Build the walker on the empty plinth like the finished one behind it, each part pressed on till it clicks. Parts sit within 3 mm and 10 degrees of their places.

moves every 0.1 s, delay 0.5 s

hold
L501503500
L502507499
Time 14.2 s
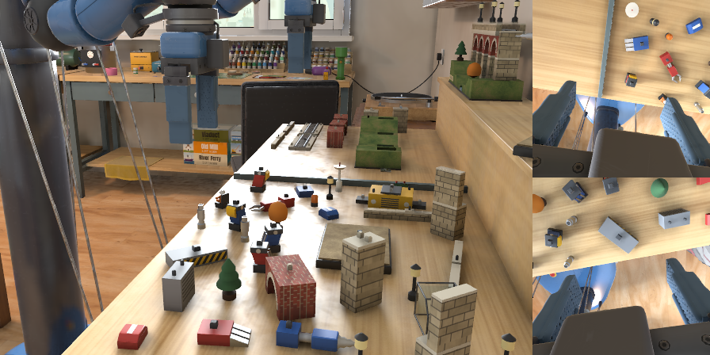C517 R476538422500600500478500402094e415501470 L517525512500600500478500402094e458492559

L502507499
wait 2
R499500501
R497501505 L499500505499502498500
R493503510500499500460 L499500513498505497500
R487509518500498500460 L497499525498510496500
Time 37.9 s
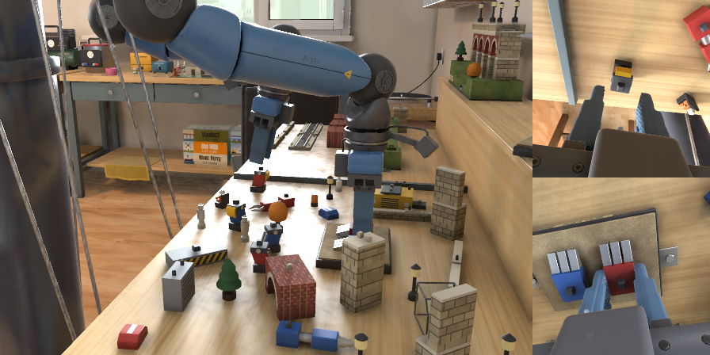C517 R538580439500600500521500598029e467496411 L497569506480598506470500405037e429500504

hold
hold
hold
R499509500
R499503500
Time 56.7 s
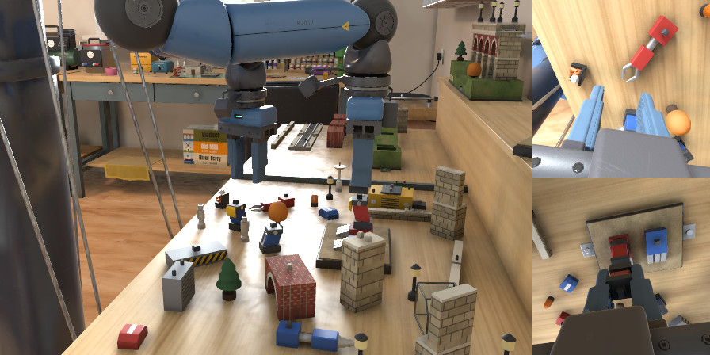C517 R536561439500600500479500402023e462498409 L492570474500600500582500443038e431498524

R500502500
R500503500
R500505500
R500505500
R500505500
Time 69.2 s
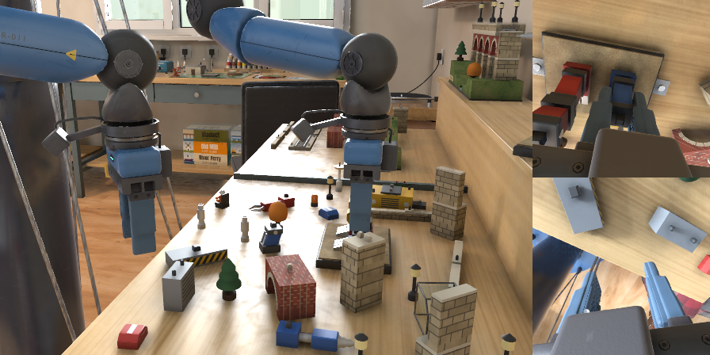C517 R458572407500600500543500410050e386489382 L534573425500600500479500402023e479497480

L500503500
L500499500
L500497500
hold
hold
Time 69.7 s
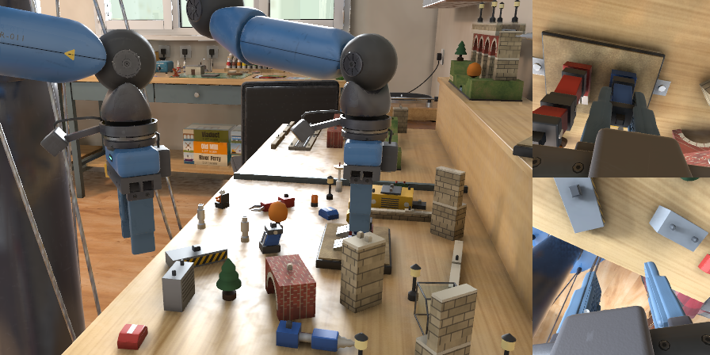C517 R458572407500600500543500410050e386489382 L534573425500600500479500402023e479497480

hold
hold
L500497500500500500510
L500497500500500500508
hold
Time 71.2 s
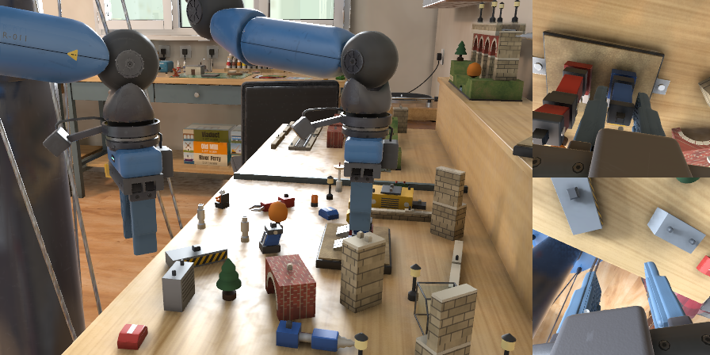C517 R458572407500600500543500410050e386489382 L534573425500600500479500402031e479497481

L499481500
L493466502500497500500
L484456504500494500507
L469460508500487500500
L454472512501481500500
L446488514501478500500
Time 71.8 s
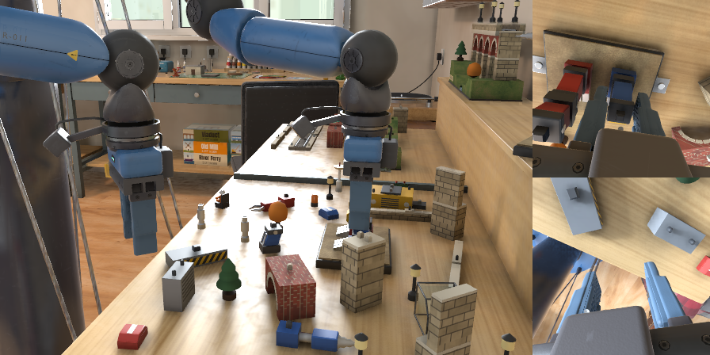C517 R458572407500600500543500410050e386489382 L534570425500600500479500402031e478498481

L447500513500478501500
L460508510500483501500
L475511507500490500500
L489508503500495500500
hold
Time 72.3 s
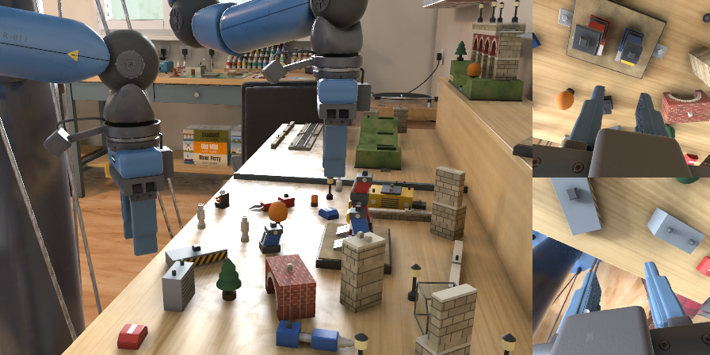C517 R458572407500600500543500410050e386489382 L518552429501600500501500400038e465502492

hold
hold
R498503491 L499504500500502501500
R496507481 L499509500500503501500
R495511478 L500518500500502500500
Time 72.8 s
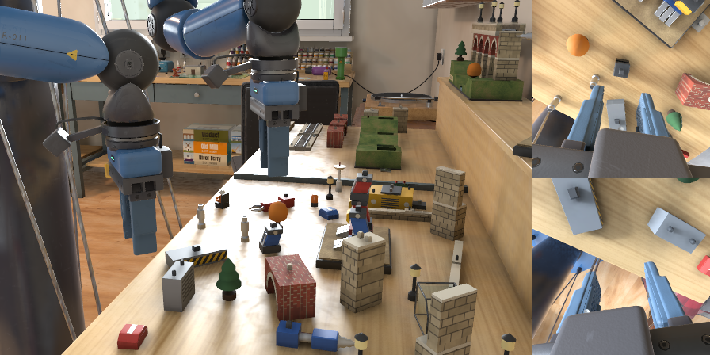C517 R458572407500600500543500410050e386489382 L502555434501600500524500403038e458503500

R495512480 L500525500
R496508488 L500528500
L500527500
R500500499 L500520500
L500512500
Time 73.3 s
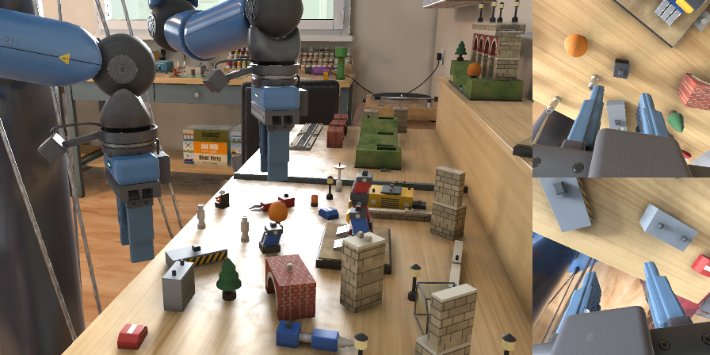C517 R457574401500600500543500410050e382488394 L502558433500600500521500402038e458503500

L500505500
L500501500
hold
hold
L499503500500499500500
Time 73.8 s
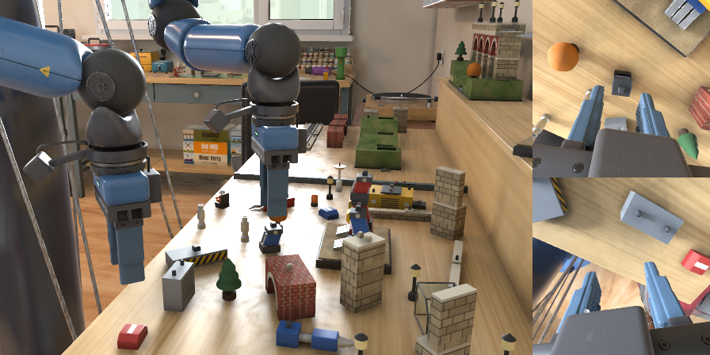C517 R456577397500600500543500410050e382488400 L502571433500600500521500402038e458503499

L498506499500498500500
L498511499
L499514499
L500515500
L500515500
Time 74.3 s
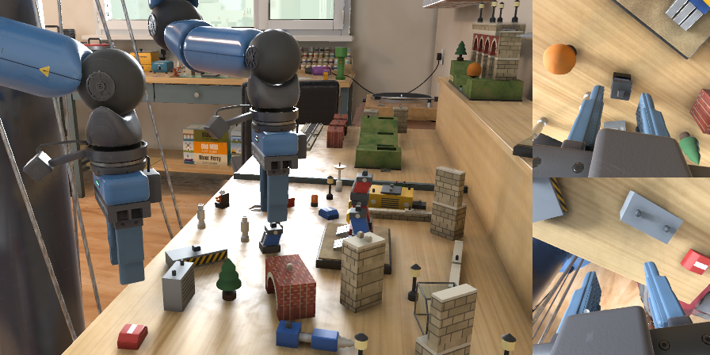C517 R456577397500600500543500410050e382488400 L502573433500600500521500402038e458503499

L500513501
L500509501
L500505500
hold
hold
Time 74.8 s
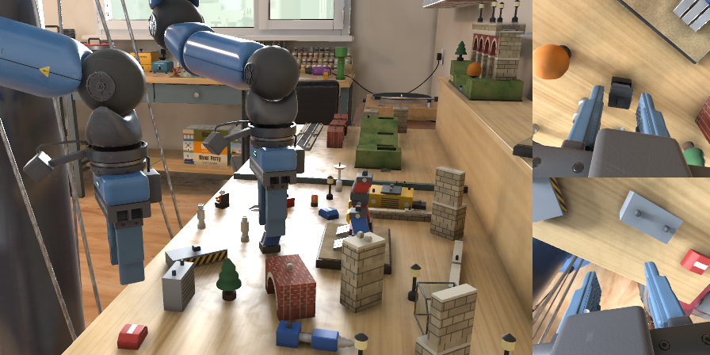C517 R456577397500600500543500410050e382488400 L502579433500600500522500403038e459503498

L500499500500499500462
hold
L500500500500500500500
hold
hold
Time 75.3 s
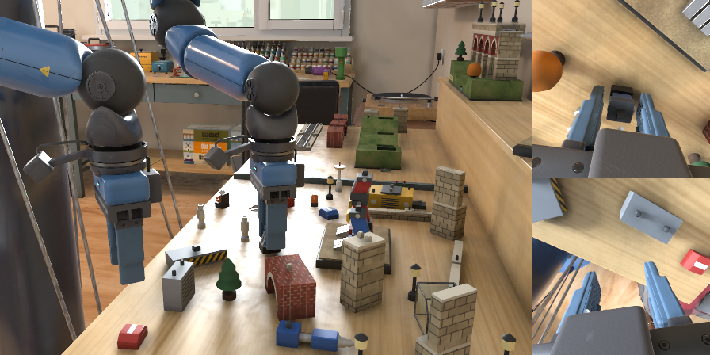C517 R456577397500600500543500410050e382488400 L502583433500600500522500403038e460503497

hold
hold
hold
L500492500
L500483500
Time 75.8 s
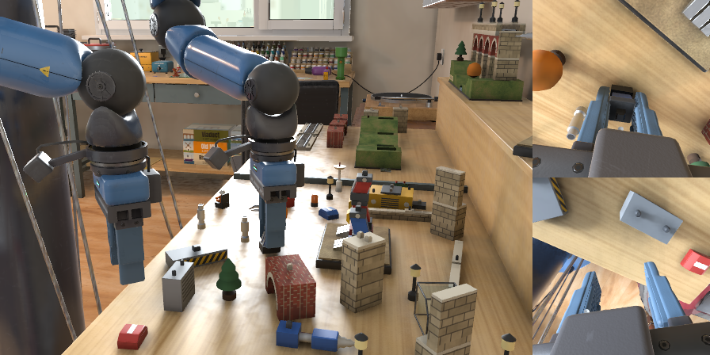C517 R456577397500600500543500410050e382488400 L502583433500600500523500403023e460503497

L503469500500502500500
L509457498500504500500
L522455494500509500500
L536459491501514500500
L548473488501518500500
L554487487500521500500
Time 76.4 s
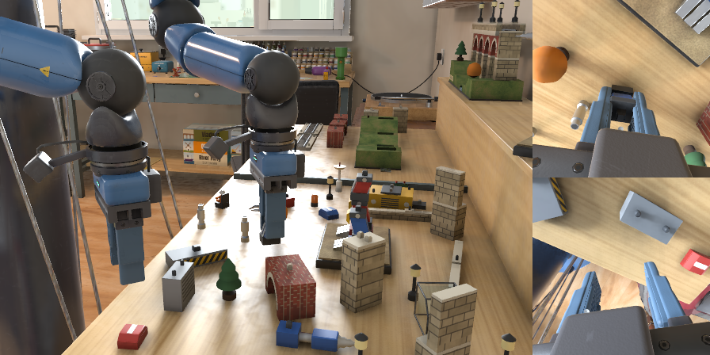C517 R456577397500600500543500410050e382488400 L502575433500600500522500402023e459503499

L548497489500519500500
L536502492500515500500
L521507495500509499500
L508509498500504499500
L501506500
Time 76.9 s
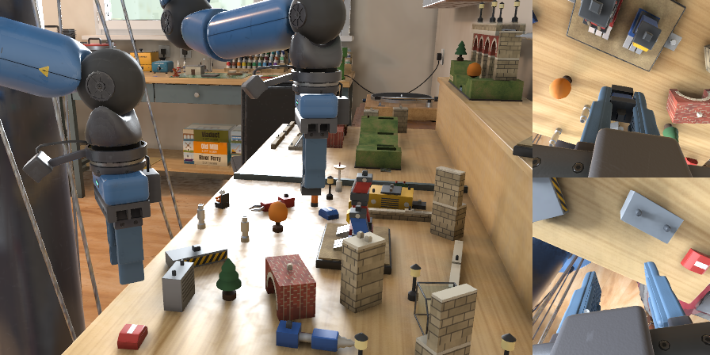C517 R456577397500600500543500410050e382488400 L523558428500600500493500400023e470501487

L500502500
hold
hold
hold
L500501500
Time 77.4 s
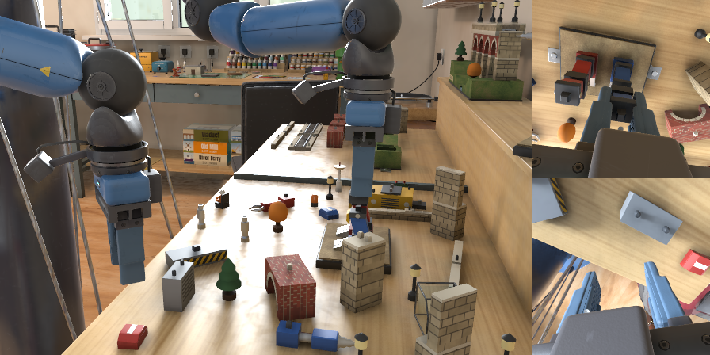C517 R456577397500600500543500410050e382488400 L534561425500600500478500402023e477498482

L500504500
L500506500
L499506500
L500505500
L500503500
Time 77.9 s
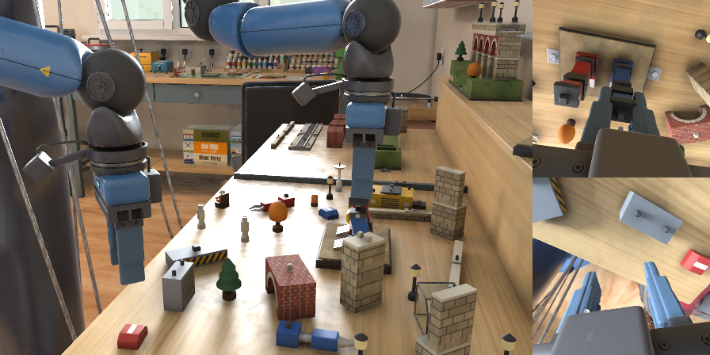C517 R456577397500600500543500410050e382488400 L534561425500600500478500402023e477498482

hold
hold
L500506500
L500509500
L500513501
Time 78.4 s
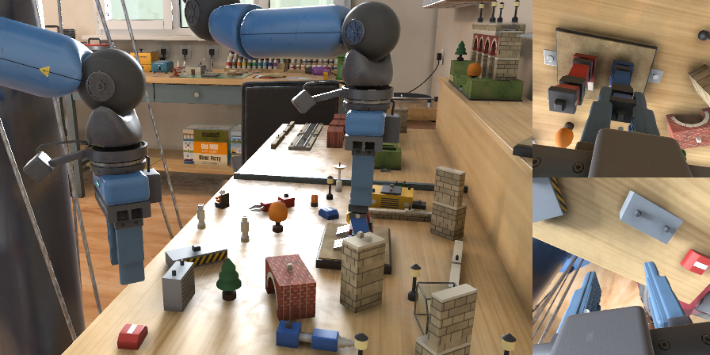C517 R456577397500600500543500410050e382488400 L534564425500600500478500402023e478498481

L500517501
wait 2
L500509500
L500503500
L500500500
L500498500
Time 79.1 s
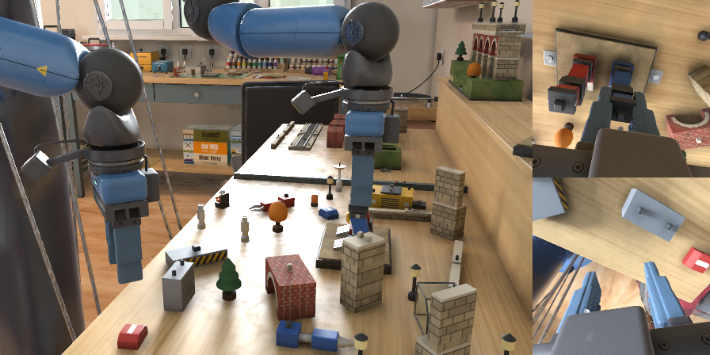C517 R455577397500600500543500410050e382488400 L534564425500600500478500402023e478497481

L500497500
hold
hold
hold
L500497500500500500510
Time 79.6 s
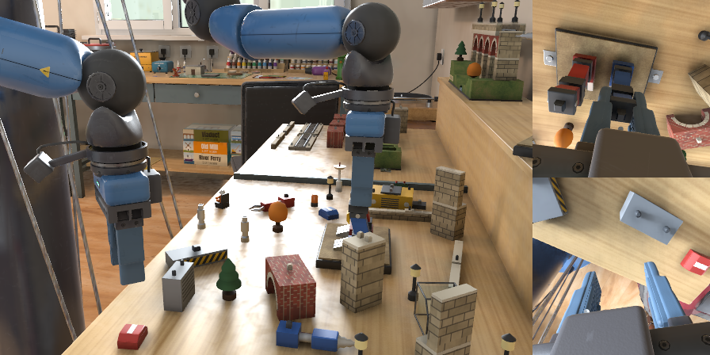C517 R456577397500600500543500410050e382488400 L534564425500600500478500402023e477498482

L500497500500500500508
hold
hold
hold
hold
hold
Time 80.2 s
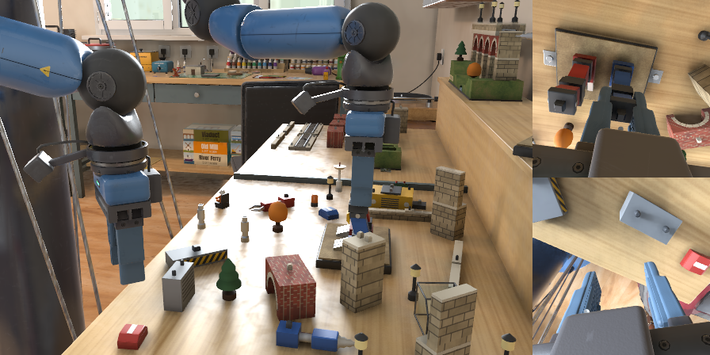C517 R456577397500600500543500410050e382488400 L534564425500600500478500402025e477498482

hold
hold
R500493500 L499492500
R502485502 L500483500
R506483510 L501476503500498500500
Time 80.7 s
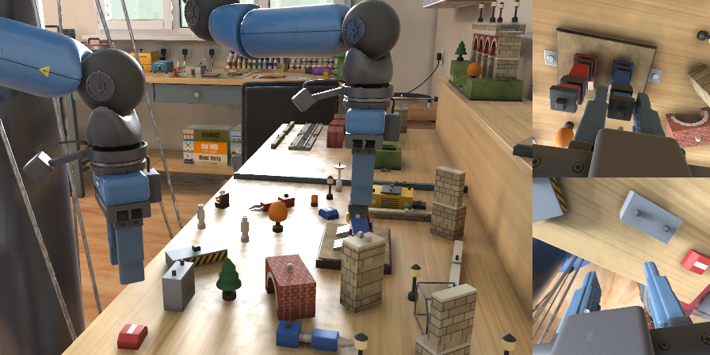C517 R456577397500600500543500410050e382488400 L534563425500600500478500402031e478498482

R513485519 L502474507500496500500
R522491529 L506483516500490500500
R527499537 L512494526501483501540
R528508541 L517499539501476501540
R527515540 L520500549500470500540
